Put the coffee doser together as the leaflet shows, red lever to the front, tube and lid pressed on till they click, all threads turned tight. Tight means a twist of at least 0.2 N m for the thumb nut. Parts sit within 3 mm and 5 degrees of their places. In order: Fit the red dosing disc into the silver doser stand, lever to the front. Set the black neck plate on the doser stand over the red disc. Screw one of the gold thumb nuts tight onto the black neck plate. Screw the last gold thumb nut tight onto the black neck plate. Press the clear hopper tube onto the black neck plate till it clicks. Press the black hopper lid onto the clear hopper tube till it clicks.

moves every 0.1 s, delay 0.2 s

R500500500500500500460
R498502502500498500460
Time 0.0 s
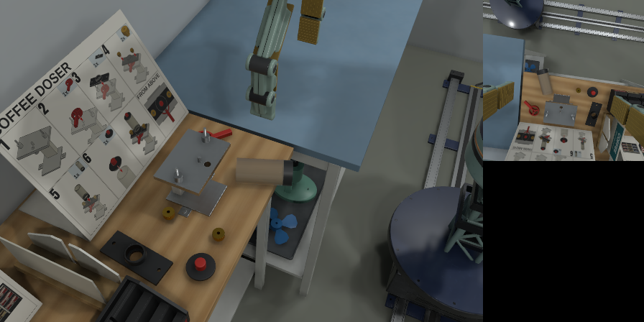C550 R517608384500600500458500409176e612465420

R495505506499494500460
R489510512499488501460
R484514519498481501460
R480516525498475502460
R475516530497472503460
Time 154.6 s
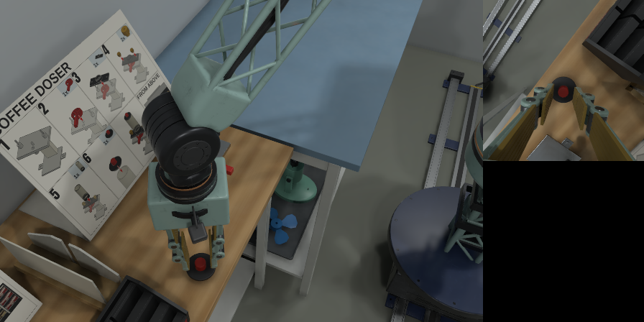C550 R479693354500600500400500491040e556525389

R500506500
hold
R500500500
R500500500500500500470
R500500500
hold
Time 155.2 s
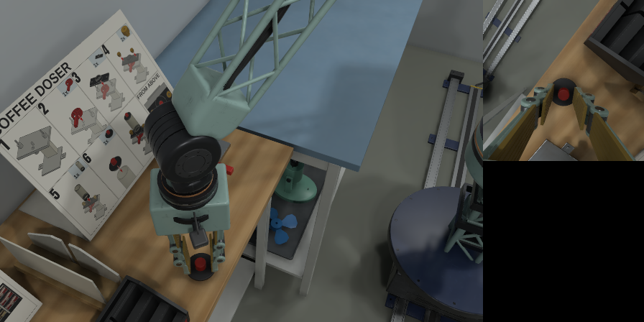C550 R480696354500600500400500491040e555527388

hold
hold
hold
hold
hold
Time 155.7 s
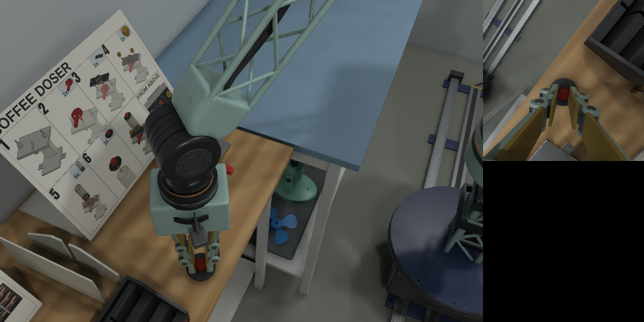C550 R480696354500600500400500491020e555527388

R500495500
R500488500
R500475500
R500463500
R500452500
R500445500
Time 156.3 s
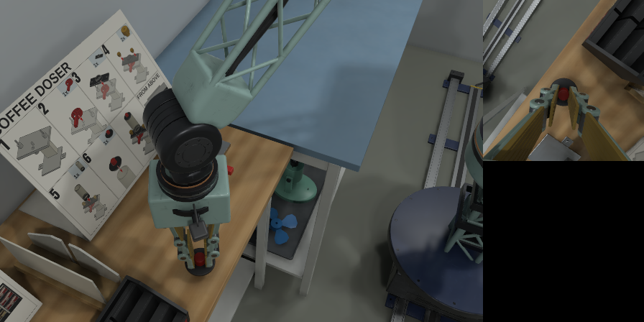C550 R480689354500600500400500491020e557524389

R500443500
R500443500
R500443500
R500444501
R499446504
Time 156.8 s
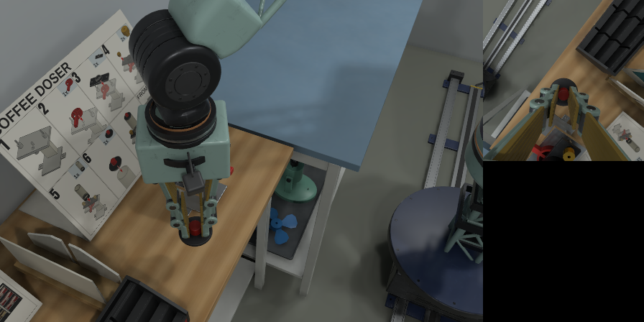C550 R480660354499600500400499491020e567508394

R498451510
R497462524
R495472537
R494481548
R493483554
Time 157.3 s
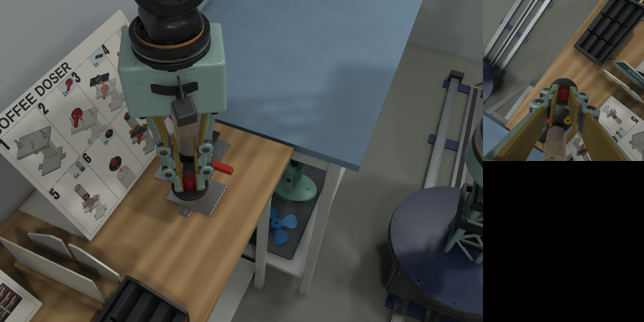C550 R479635361499600500400499491020e575496401

R493485556
R493486555
R494488550
R495492543
R497499530
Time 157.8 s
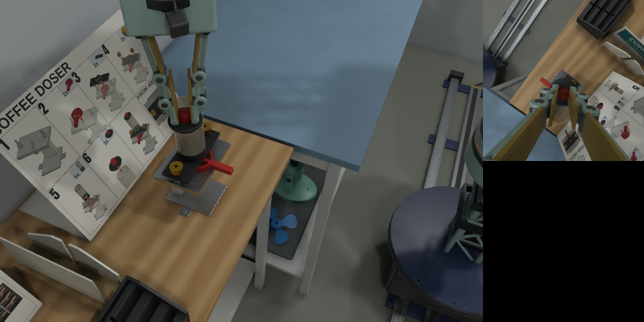C550 R476626389500600499400500491020e577489417

R498505517
R499506506
R500504501
hold
hold
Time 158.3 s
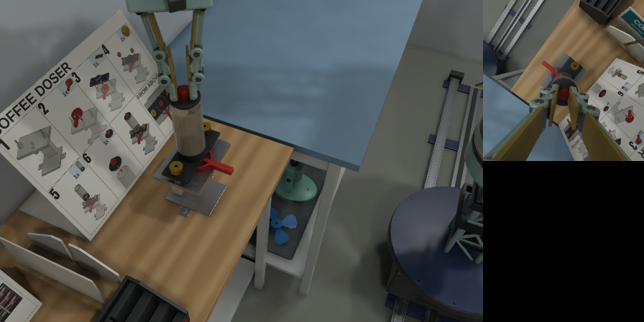C550 R475627401500600500400500491020e577488424

hold
R500501500
R500502500
R501505500
R501507499
R500509499
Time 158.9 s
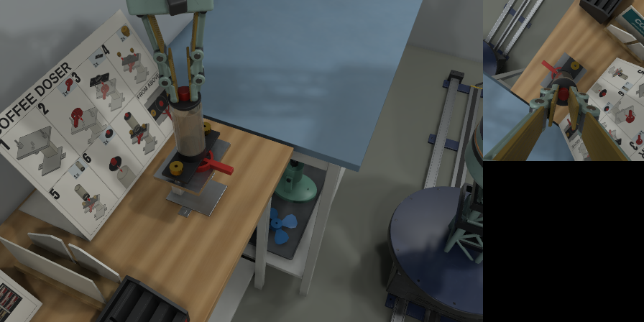C550 R475628401500600500400500491020e577488423

R500509500
R500508500
R500507500
R500507500
R500509500
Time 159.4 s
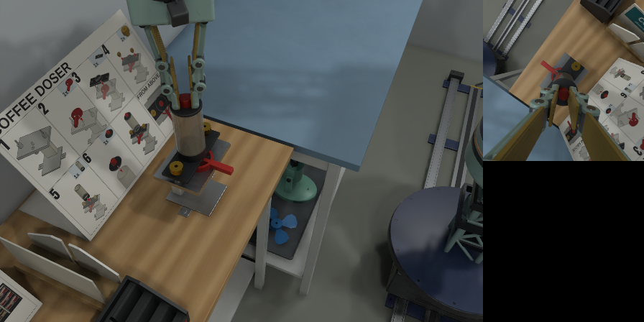C550 R475631401500600500400500491020e575489423

R500509500
R500509500
hold
hold
R500506500
R500503500
R500500500
R500498500
hold
hold
R500500500
R500501500
R500502500
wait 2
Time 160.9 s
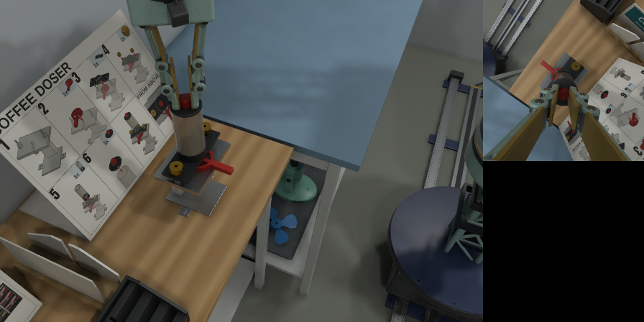C550 R475632401500600500400500491020e575489423

R500502500500500500516
hold
hold
hold
hold
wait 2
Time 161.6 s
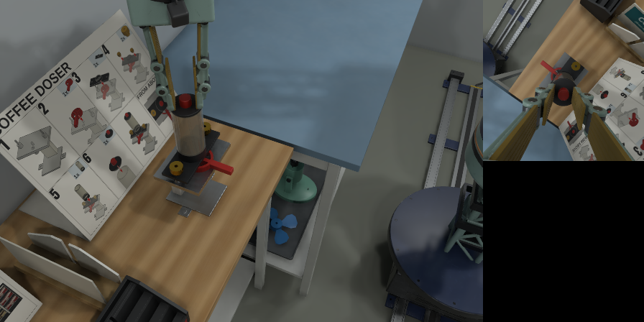C550 R475632401500600500400500491036e575489423

hold
R500497500
R501491500500500500540
R504482498500500500540
R508474496500500500540
R515468493500500500535
R523466490
R528467487
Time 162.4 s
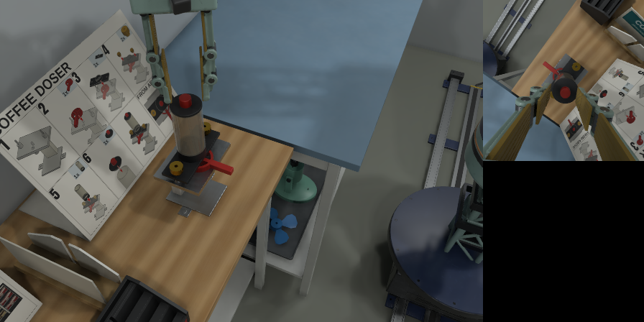C550 R477625400500600500400500491059e579486423

R527470488
R521477491
R514485494
R506494497
R502498499
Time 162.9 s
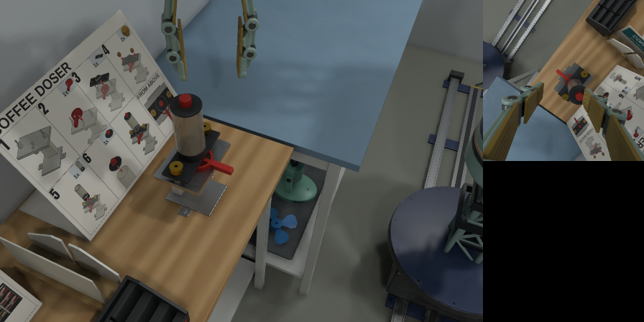C550 R489609394498600500400498491080e594475423

hold
hold
hold
hold
hold
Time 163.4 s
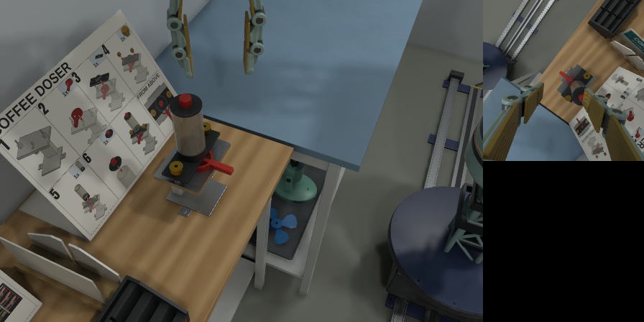C550 R491607393500600500400500491080e595474422

hold
hold
hold
hold
hold
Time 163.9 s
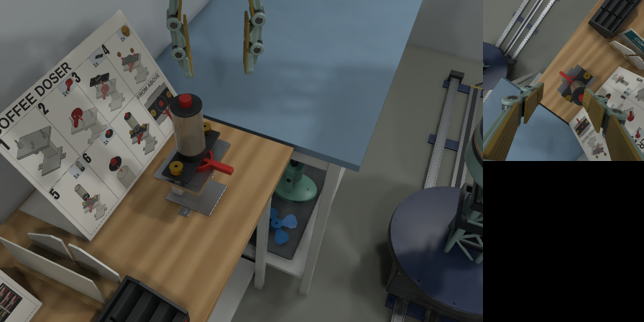C550 R491607393500600500400500491080e595474422

hold
hold
hold
hold
hold
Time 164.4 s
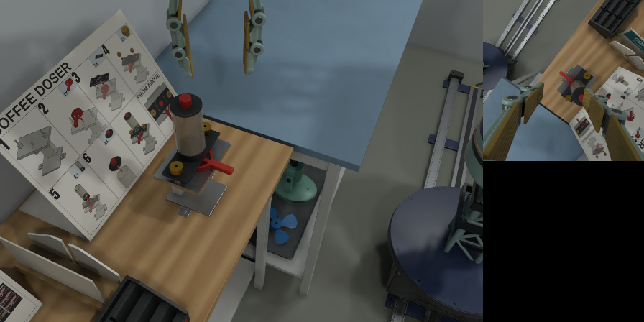C550 R491607393500600500400500491080e595474422

done
